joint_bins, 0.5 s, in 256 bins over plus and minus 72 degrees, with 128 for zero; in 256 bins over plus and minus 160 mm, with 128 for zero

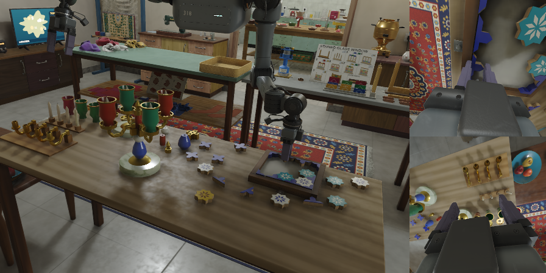R joints 109 92 -102 121 -82 -7 130, 405 -473 358, 31 -3 -95, -19 -98 -3, 94. L joints -14 -1 21 105 60 -94 3, 267 428 38, 0 0 -100, 99 -12 0, 29. Torso joints 515. Base. Camera 1406 461 605, -86 -28 -42, -33 94 6

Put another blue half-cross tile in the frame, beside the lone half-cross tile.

128 128 128 128 128 128 128 255 128 128 128 128 128 128 128 120 128 128 128 128
